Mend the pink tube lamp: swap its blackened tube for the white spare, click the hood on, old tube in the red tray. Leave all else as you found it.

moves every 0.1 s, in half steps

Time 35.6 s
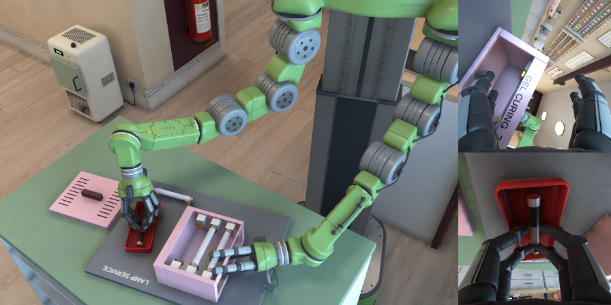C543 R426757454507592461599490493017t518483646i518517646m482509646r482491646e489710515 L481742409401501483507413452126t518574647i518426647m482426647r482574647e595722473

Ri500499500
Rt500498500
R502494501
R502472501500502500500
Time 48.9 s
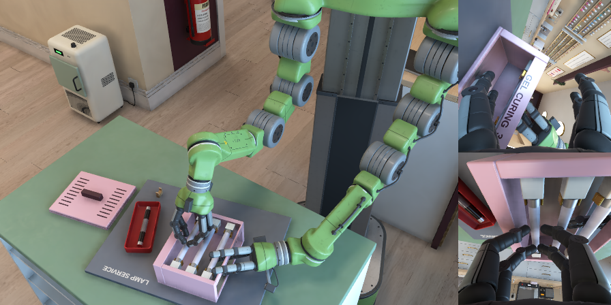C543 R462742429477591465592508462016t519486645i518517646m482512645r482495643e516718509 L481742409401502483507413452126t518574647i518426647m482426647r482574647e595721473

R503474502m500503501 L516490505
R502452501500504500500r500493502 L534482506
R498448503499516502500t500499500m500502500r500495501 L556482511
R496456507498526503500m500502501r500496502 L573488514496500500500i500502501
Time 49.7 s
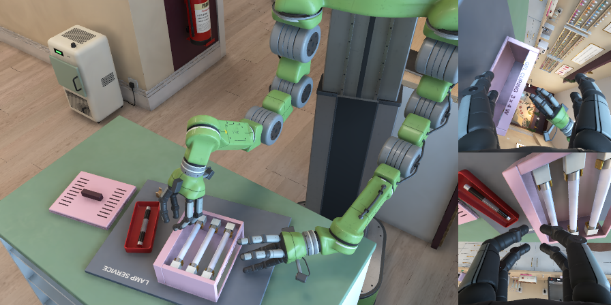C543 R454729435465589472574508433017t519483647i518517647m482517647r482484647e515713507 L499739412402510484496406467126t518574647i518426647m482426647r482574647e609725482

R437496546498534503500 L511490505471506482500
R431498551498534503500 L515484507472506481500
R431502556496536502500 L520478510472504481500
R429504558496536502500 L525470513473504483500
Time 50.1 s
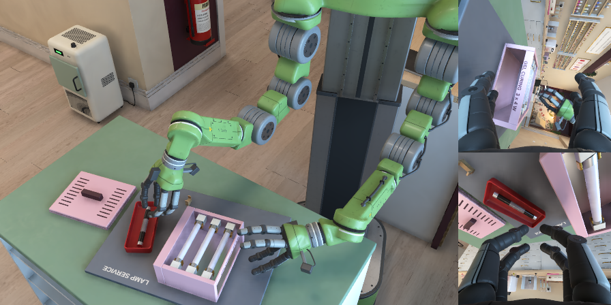C543 R438730447457588480553507416017t519483647i518516647m482517647r482483647e510714509 L503736414403521485481402489126t518574647i518426647m482426647r482574647e611723484

R429506555498536503500 L532460517473504483500
R428510552498536503500 L533454518472504481500
R428512552498536503500 L527454517472504481500
R431514551498534503500e472494504 L522458514471506482500e504494505
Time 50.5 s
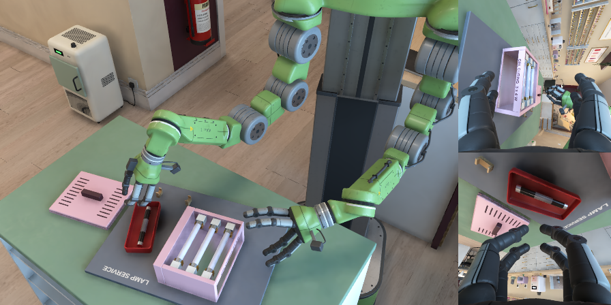C543 R422732459452587491528506404017t519483647i518516647m482517647r482483647e503714510 L509727417406530482467406510126t518574647i518426647m482426647r482574647e615721488

R433516548496534502500e470494503 L517462510471506482500e501488506
R433518548496536502500e467496501 L514466508474504482500
R434520546498536503500e465496500 L510466511474504482500
R436522547498534503500e465494500 L508470510475504483500
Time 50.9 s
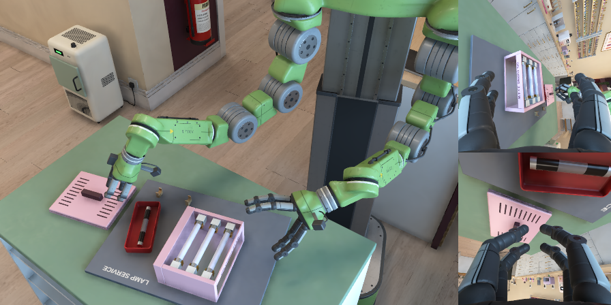C543 R406737469450587503501504400017t519483647i518516647m482517647r482483647e496712510 L511720419411539478456416530126t518574647i518426647m482426647r482574647e615718490

R437522546497534505500e463488499 L507476507480504487500
R436522543497534505500e463484499 L506480506485502491500
R438522544496534502500e457484497 L505490503e496494500
R442520542496532502500 L503496502498500499500e500492500
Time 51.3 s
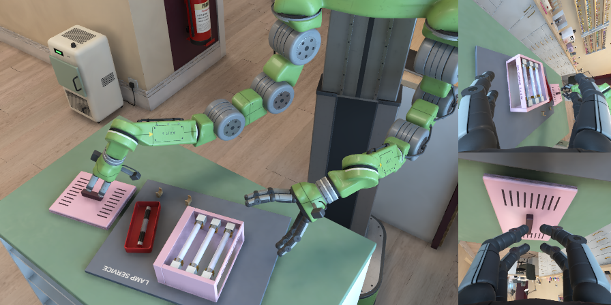C543 R391743480451586514475501403017t519483647i518516647m482517647r482483647e487709510 L512717419413542475451422538126t518574647i518426647m482426647r482574647e615717490

R454516533498526503500e478488498 Le498496499
R470510522498518503500
R485504512499510502500
R496498507
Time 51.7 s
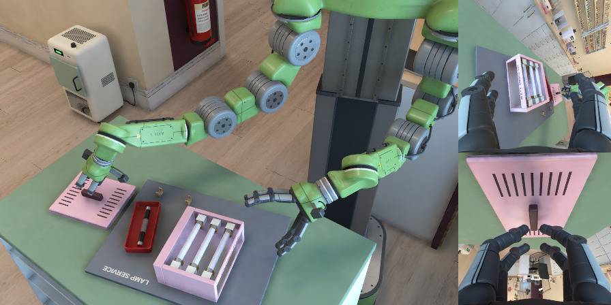C543 R385745484452586519464500407017t519483647i518516647m482517647r482483647e481706510 L512717419413542475451422538126t518574647i518426647m482426647r482574647e615716490

hold
hold
hold
R492514505t500495500i500505500m500505500r500495500
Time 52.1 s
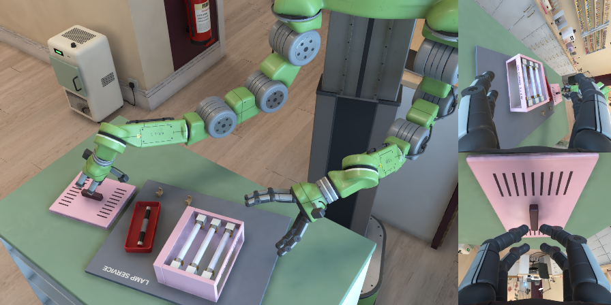C543 R385746484452585518464500407017t519483647i518517647m482517647r482483647e481706510 L512717419413542475451422538126t518574647i518426647m482426647r482574647e615716490

R485530509
R484534511
R485530509i500502500
R489522507500500500500
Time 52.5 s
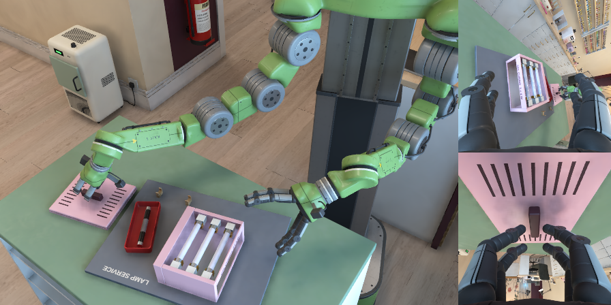C543 R380753486452586519464500407027t519479647i518521647m482522647r482478647e479707511 L512717419413542475451422538126t518574647i518426647m482426647r482574647e615716490

R491518506
R494516506
R495514504
R495506504
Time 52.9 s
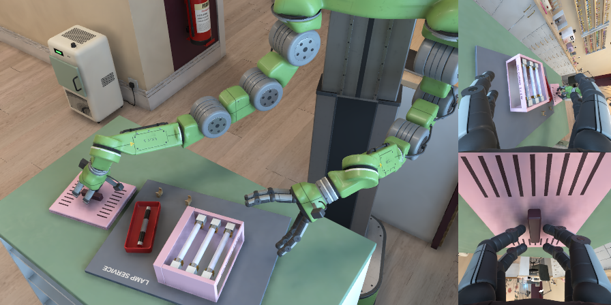C543 R378757487452586519464500407027t519478647i518521647m482522647r482478647e477706511 L512717419413542475451422538126t518574647i518426647m482426647r482574647e615716490

R500502504
R503500502i500501500
hold
hold
Rt500505500i500495500m500495500r500505500
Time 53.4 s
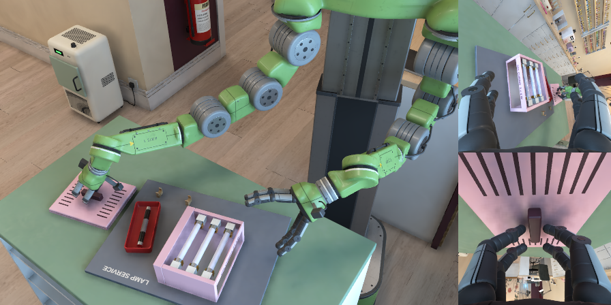C543 R378757487452586519464500407027t519479647i518522647m482522647r482479647e477706511 L512717419413542475451422538126t518574647i518426647m482426647r482574647e615716490

hold
Rt500506500i500495500m500495500r500505500
Rt500506500i500494500m500495500r500505500
Rt500506500i500494500m500495500r500505500
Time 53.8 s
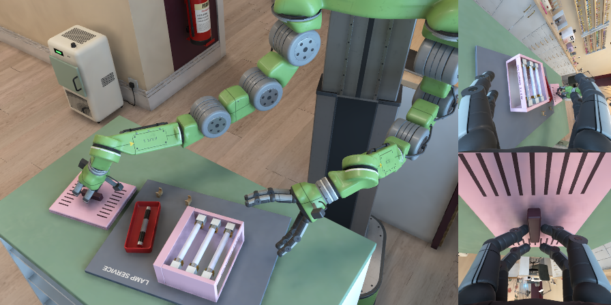C543 R378757487452586519464500407016t518485647i518517647m482515647r482485647e477706511 L512717419413542475451422538126t518574647i518426647m482426647r482574647e615716490

Rt500500499i500494500m500495500r500505500
Rt500499499i500499499m500495500r500505500
Rm500495500r500505500
Rm500495500r500505500
